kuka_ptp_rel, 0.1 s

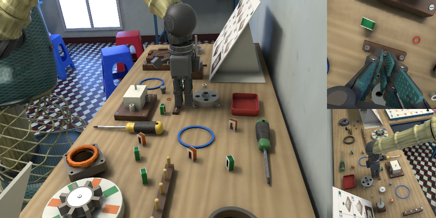R joints 134 8 -42 89 30 -54 -35, 705 -640 31, 0 0 -100, 35 94 0, 8. Torso joints 412. Camera 562 -1341 423, 10 86 -51, 98 -16 -8

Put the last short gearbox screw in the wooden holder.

PTP_REL {A1 -0.07, A2 0.03, A3 0.07, A4 0.02, A5 0.01, A6 0.10, A7 0.01}
GRIP(6.1)
